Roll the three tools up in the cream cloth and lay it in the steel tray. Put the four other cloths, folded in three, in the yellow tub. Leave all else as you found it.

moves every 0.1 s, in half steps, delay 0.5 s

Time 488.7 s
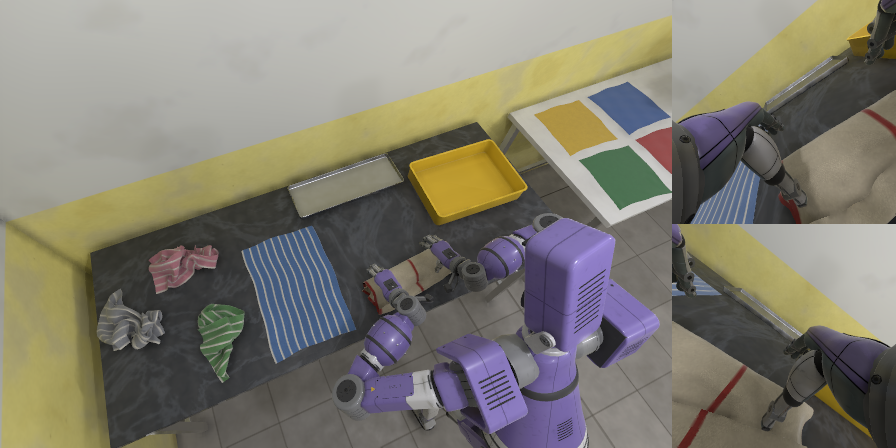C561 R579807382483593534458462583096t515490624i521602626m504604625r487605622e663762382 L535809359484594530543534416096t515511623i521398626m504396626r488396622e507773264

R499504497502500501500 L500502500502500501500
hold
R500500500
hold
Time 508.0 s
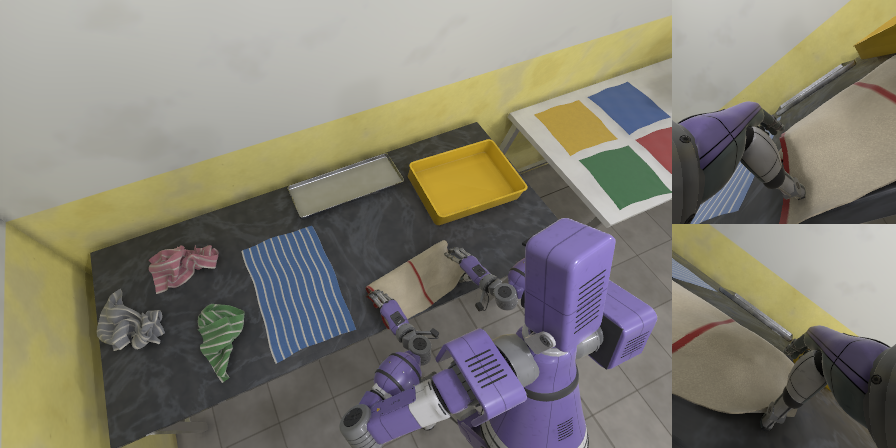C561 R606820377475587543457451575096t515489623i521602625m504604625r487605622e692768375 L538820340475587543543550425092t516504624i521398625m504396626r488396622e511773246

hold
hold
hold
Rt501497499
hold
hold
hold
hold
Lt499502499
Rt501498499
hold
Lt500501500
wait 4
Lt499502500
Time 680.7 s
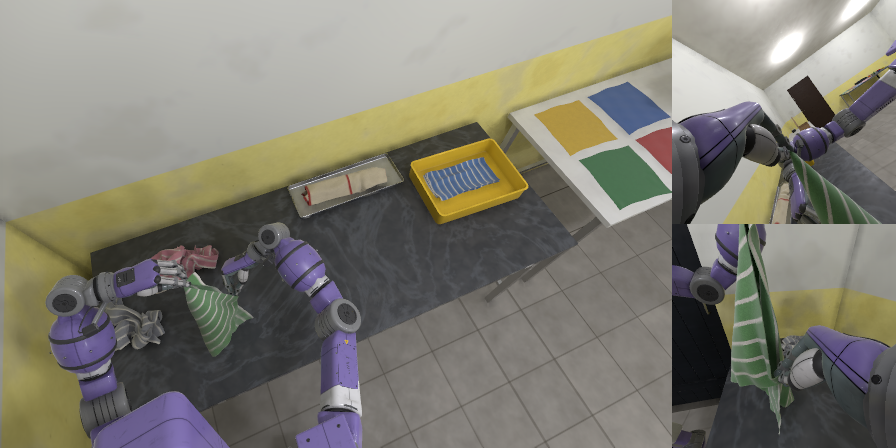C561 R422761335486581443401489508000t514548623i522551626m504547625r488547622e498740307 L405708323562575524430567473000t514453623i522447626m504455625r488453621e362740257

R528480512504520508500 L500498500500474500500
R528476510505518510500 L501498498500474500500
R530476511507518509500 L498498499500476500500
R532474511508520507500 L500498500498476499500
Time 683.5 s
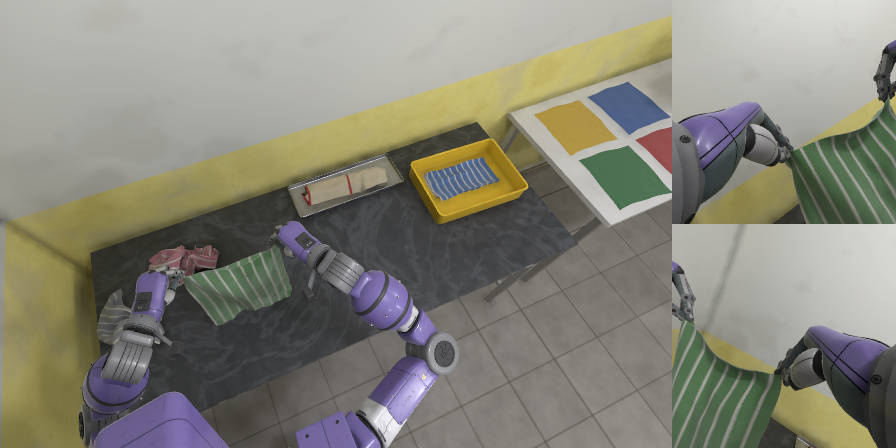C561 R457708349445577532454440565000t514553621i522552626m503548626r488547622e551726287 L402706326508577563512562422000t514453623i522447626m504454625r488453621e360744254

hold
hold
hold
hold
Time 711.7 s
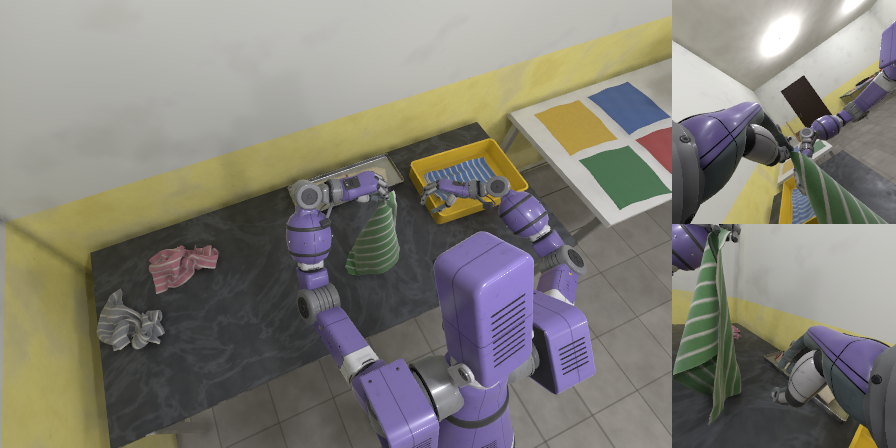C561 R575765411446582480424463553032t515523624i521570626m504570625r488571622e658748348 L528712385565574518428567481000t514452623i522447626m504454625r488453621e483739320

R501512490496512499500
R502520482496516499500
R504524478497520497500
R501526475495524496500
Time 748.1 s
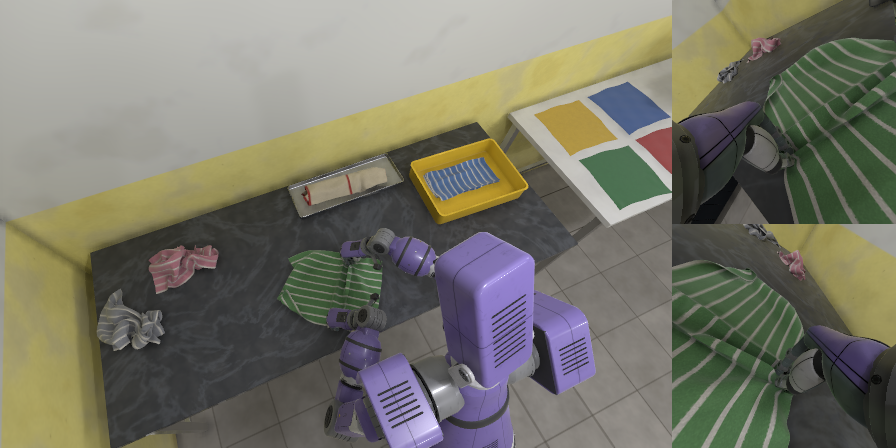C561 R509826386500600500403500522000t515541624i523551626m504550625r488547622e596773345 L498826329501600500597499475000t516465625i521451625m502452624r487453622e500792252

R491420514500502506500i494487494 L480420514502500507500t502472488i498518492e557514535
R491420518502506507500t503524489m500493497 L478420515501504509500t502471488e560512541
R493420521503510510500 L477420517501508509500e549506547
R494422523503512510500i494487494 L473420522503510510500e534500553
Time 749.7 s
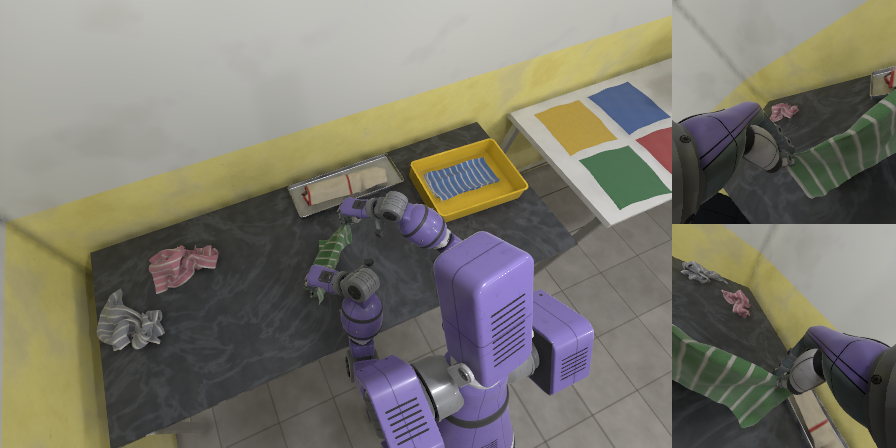C561 R505766399480597511413477543000t514542624i522551626m504550625r488547622e597757358 L480766348479597510587523457000t517464625i523450625m503451624r487453622e513787291

R546438519507526511500i494487494 L496438552509528510500t503475489
R547444517507526509500 L499444551509528510500
R545446516507528509500 L500446549509528510500e478470526
R542452513508530507500 L504452548508528507500e462468518
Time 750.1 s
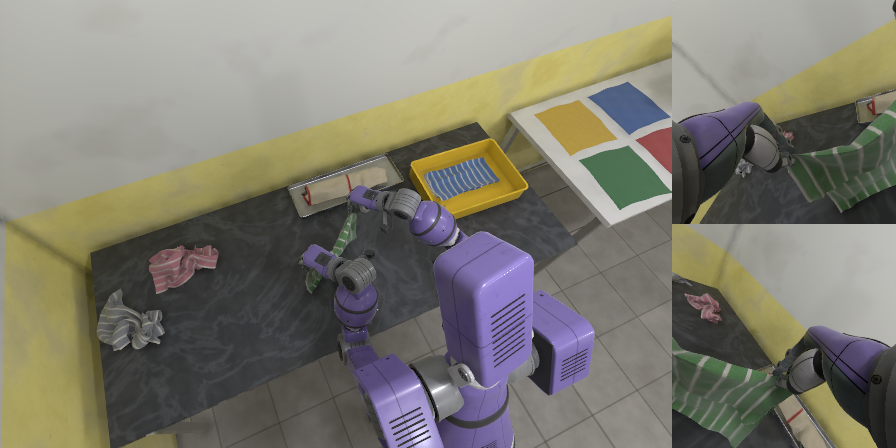C561 R512751403476595521425468558000t516541624i526550626m504551626r488547622e601756360 L478751358474595520575533442000t515461624i523450626m503453624r487453622e508780301

R543454509507530505500i494487494 L507454551509530505500e447464513
R545456505508530503500 L513458553507530505500e444464508
R548460502506530502500 L517460553508530503500e447462505
R545466499506528502500 L520466550508528503500e454466503
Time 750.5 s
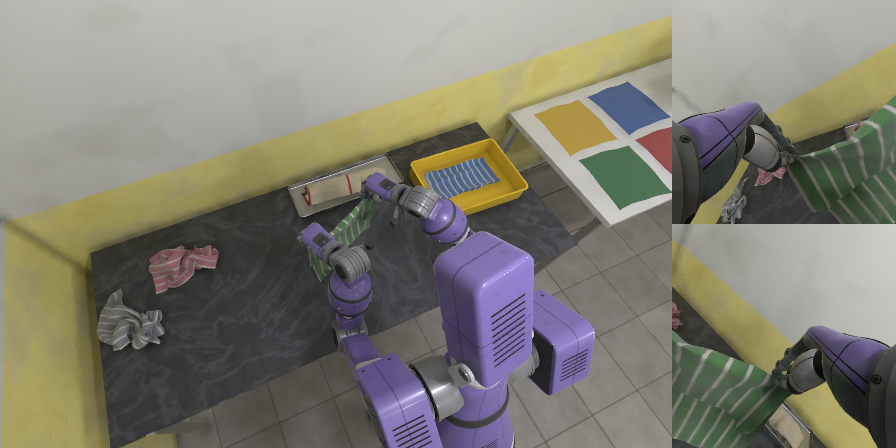C561 R522738407473591532441459569000t516542624i526550625m504551626r488547622e604754361 L478738370473591531559541430000t515461624i524450626m503453624r487453622e504772308

R539474499506522502500 L519476543506524502500e465474502
R529482497504516501500 L516484533504518501500e474480501
R522486499502512501500 L511488523504512499500e484486498
R511494500500508500500 L507494511e491494497
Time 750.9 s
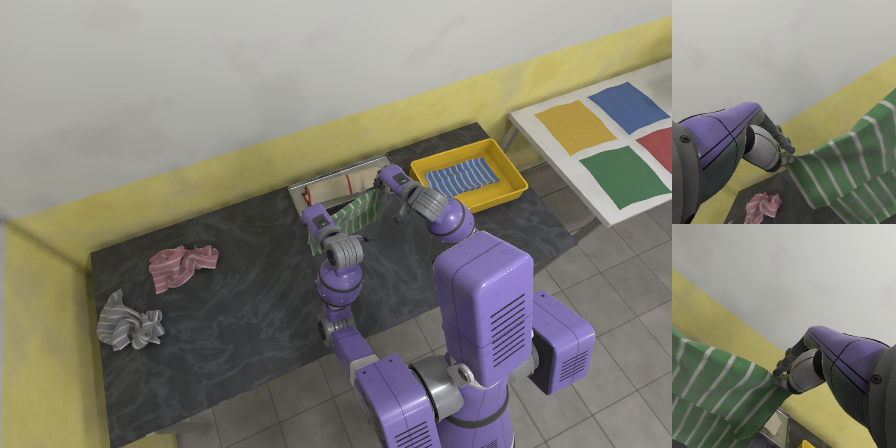C561 R532729408479588542459453578000t515542624i524551626m504550626r488547622e605751363 L481729381478589541541546422000t515461624i524450626m503452624r487453622e493764311

L503500503502502501500e496500499
Le500502500
hold
hold
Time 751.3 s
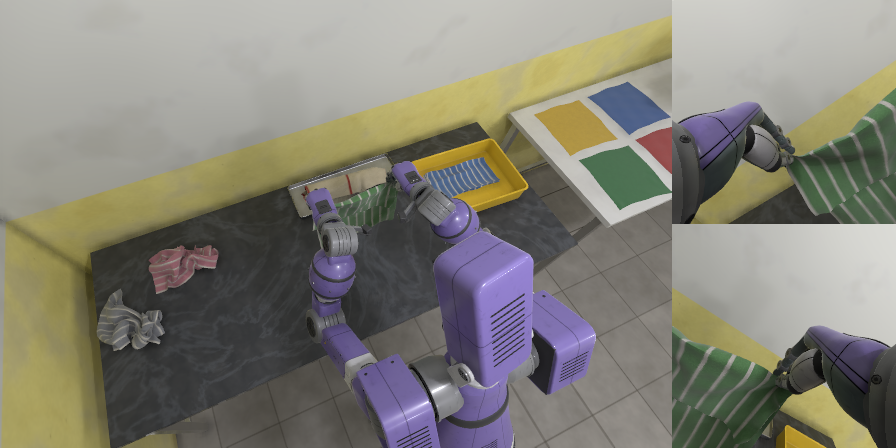C561 R539724408483587547470450581000t515542624i524551626m504550626r488547622e606749364 L484724389483587546530549418000t515461624i524450626m503452624r487453622e487759312

hold
hold
hold
hold
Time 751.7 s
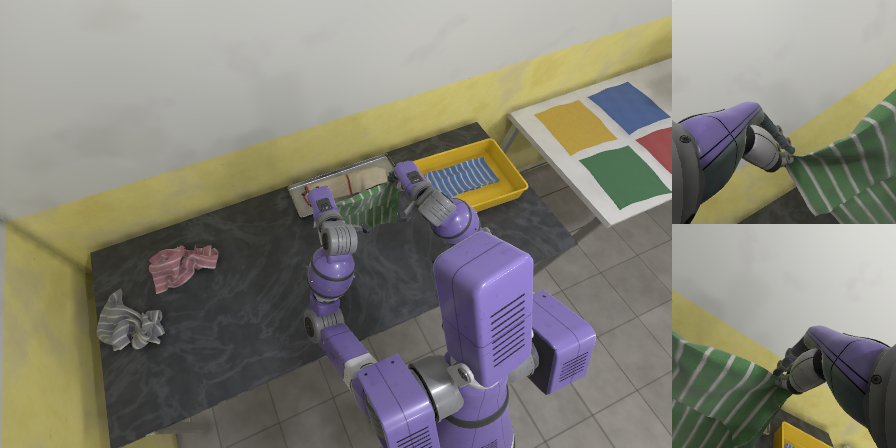C561 R539724408484587547471450582000t515542624i524551626m504550626r488547622e606749364 L485724389483587547529550418000t515461624i524450626m503452624r487453622e487759312

hold
hold
hold
hold
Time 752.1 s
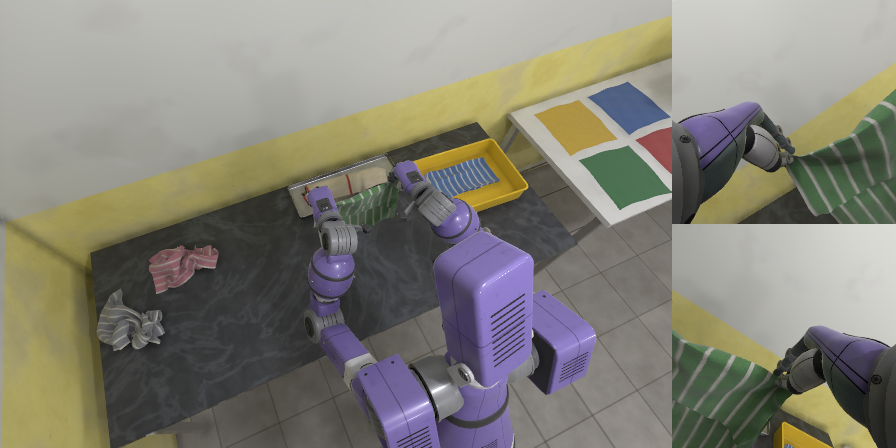C561 R539724408484587547471450582000t515542624i524551626m504551626r488547622e606749364 L485724389483587547529550418000t515461624i524450626m503452624r487453622e487759311

hold
hold
hold
hold
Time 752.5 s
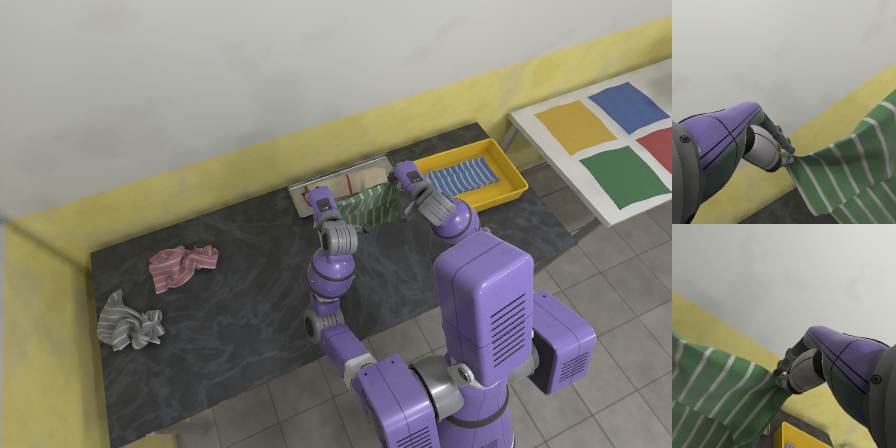C561 R539724408484587547471450582000t515542624i524551626m504551626r488547622e606749364 L485724389483587547529550418000t515461624i524450626m503452624r487453622e487759311

hold
hold
hold
hold
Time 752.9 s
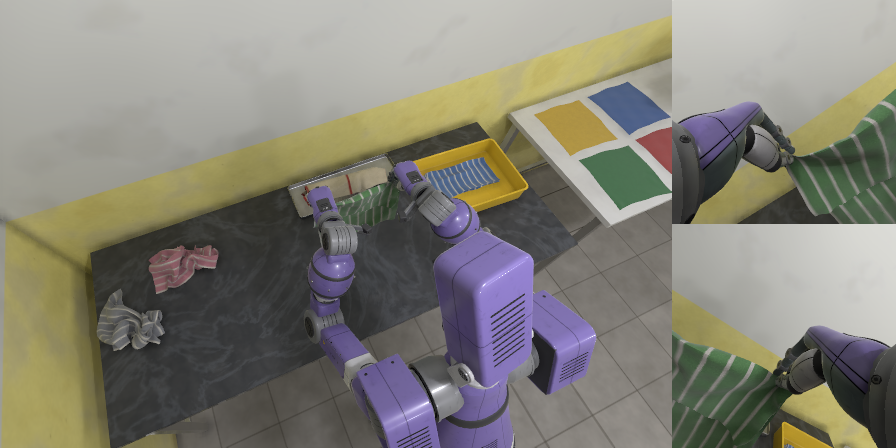C561 R539724408484587547471450582000t515542624i524551626m504551626r488547622e606749364 L485724389483587547529550418000t515461624i524450626m503452624r487453622e487759311

hold
hold
hold
hold
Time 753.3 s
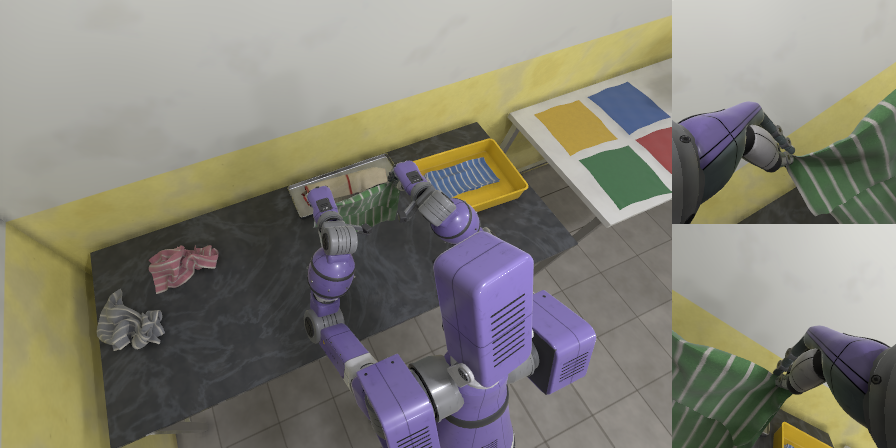C561 R539724408484587547471450582000t515542624i524551626m504551626r488547622e606749364 L485724389483587547529550418000t515461624i524450626m503452624r487453622e487759311

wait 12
B500499500
B500497500
R502500501 B501494500
B501492500
B502490500
B502487500
B502484500
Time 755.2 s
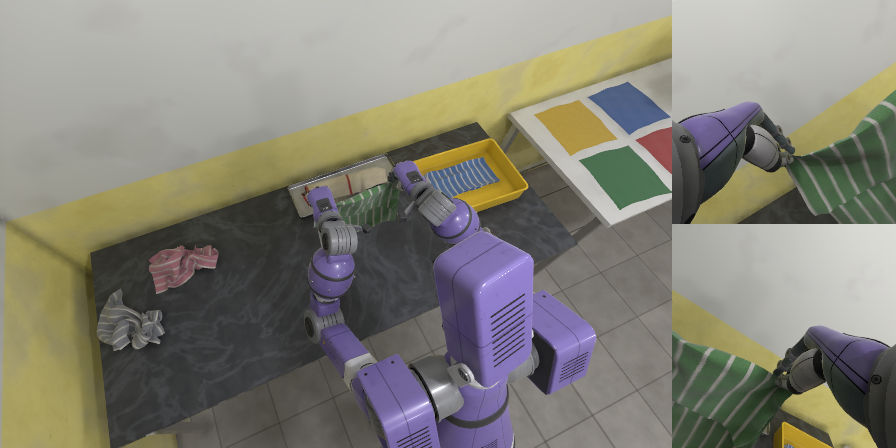C561 R539724408484587547471450582000t515542624i524552626m504551626r488547622e606749364 L485724389483587547529550418000t515461624i524450626m503452624r487453622e487759312

B502482500
B503480500
B503478500
B503476500
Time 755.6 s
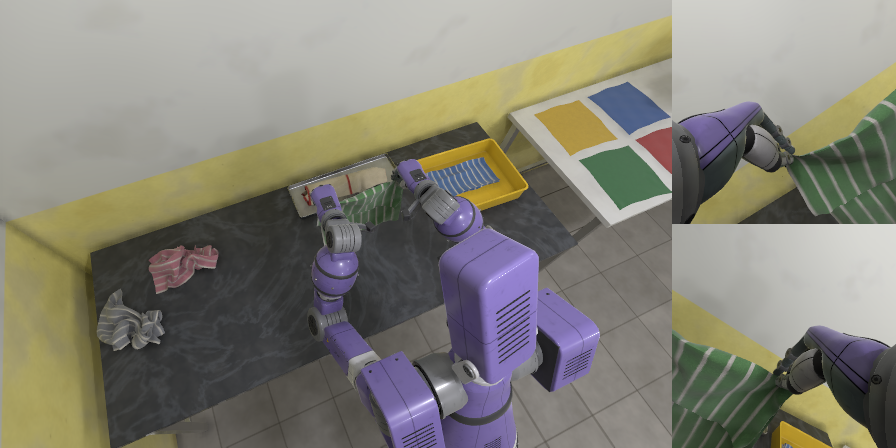C561 R542724410484587547471450582000t515542624i524552626m504551626r488547622e610749367 L488724391483587547529550418000t515461624i524450626m503452624r487453622e491759314

B503474501
B504472501
B504470500
B504469500
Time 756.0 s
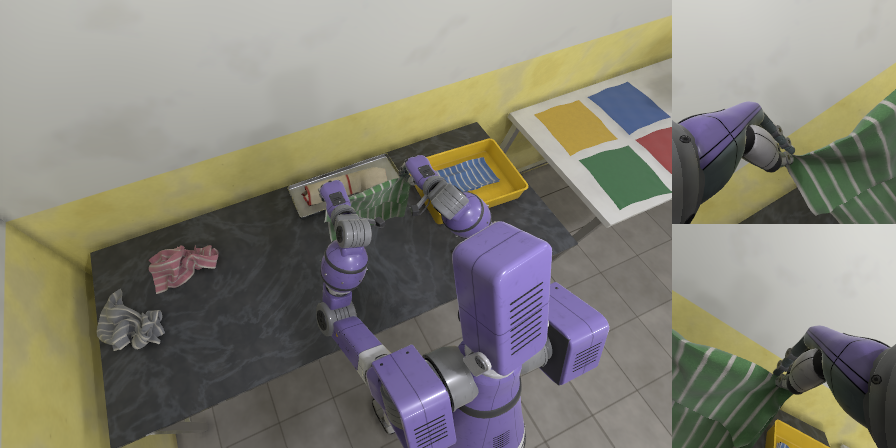C561 R550724414484587547471450582000t515542624i524552626m504551626r488547622e617749371 L495724395483587547529550418000t515461624i524450626m503452624r487453622e498759318

B505468500
B505466500
B505465500
B505463500
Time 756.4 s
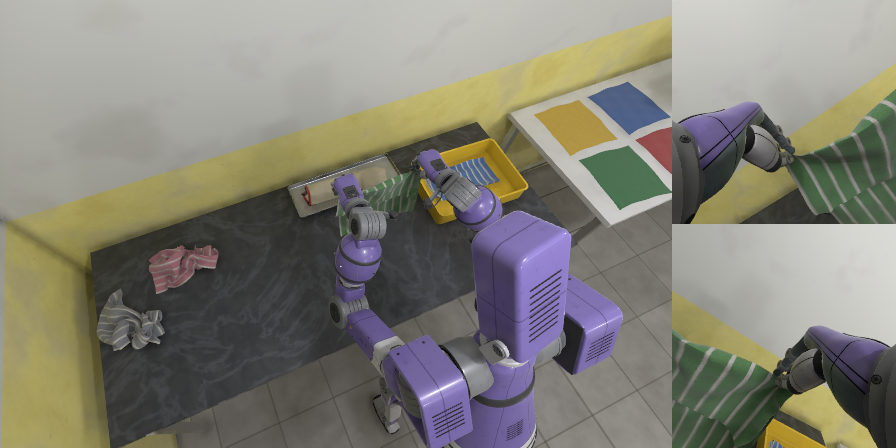C561 R559724420484587547471450582000t515542624i524552626m504551626r488547622e628749377 L505724400483587547529550418000t515461624i524450626m503452624r487453622e508759324

B505462500
B505461500
B505461501
B505460501
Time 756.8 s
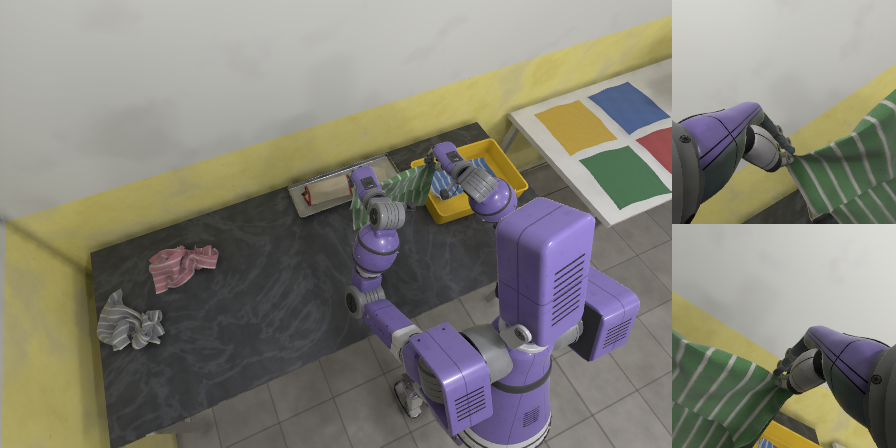C561 R572724427484587547471450582000t515542624i524552626m504551626r488547622e640749384 L517724408483587547529550418000t515461624i524450626m503452624r487453622e521759331

B506459500
B506459500
B506459500
B505459500
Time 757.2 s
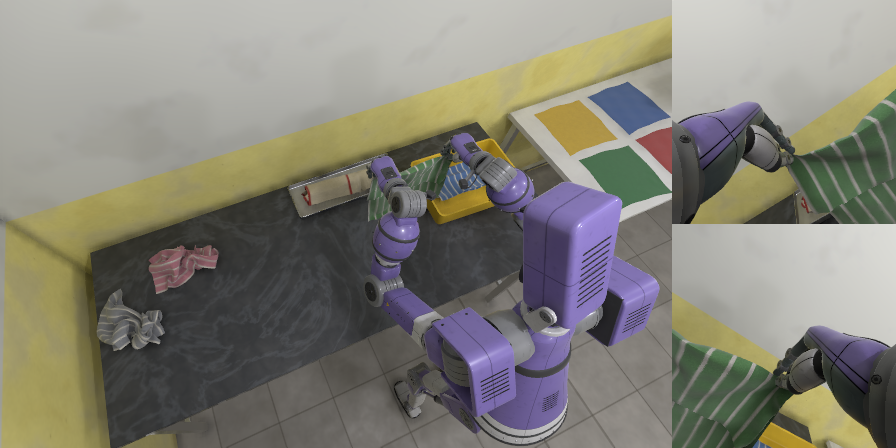C561 R586724435484587547471450582000t515542624i524552626m504551626r488547622e655749392 L532724416483587547529550418000t515461624i524450626m503452624r487453622e535759339

B505459500
B505460501
B506460501
B506461500
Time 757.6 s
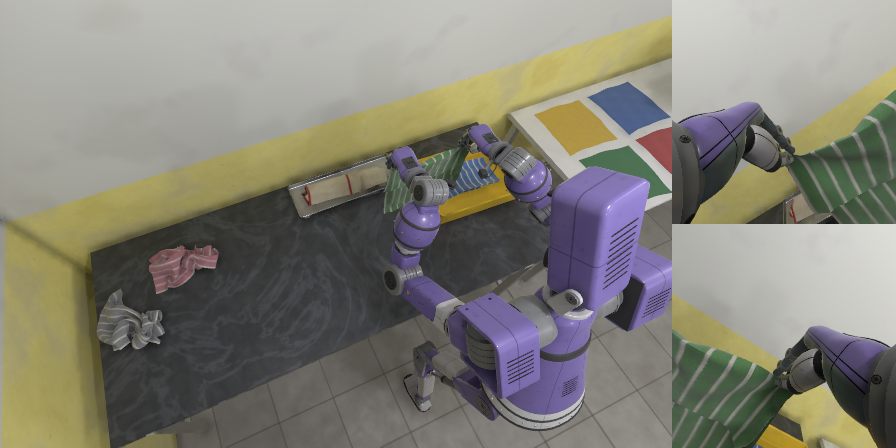C561 R601724444484587547471450582000t515542624i524552626m504551626r488547622e670749401 L547724425483587547529550418000t515461624i524450626m503452624r487453622e551759348

B505461500
B505462500
B505463500
B505465500
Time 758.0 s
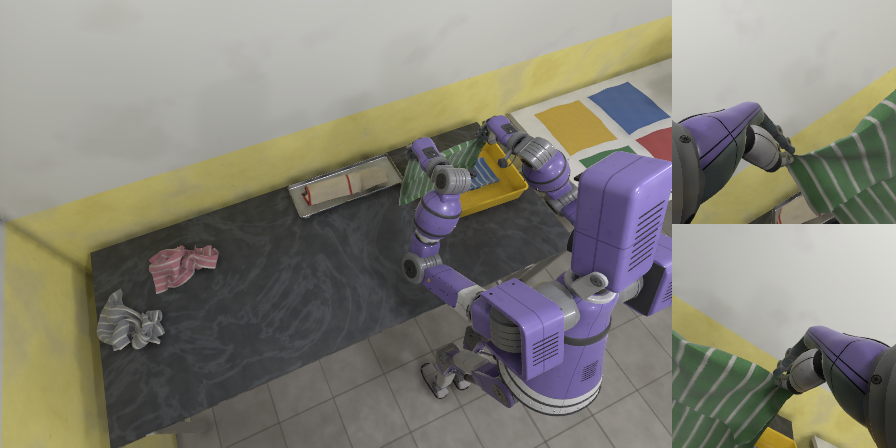C561 R616724453484587547471450582000t515542624i524552626m504551626r488547622e685749410 L562724433483587547529550419000t515461624i524450626m503452624r487453622e566759357

B505465500
B504467500
B504468501
B504470501
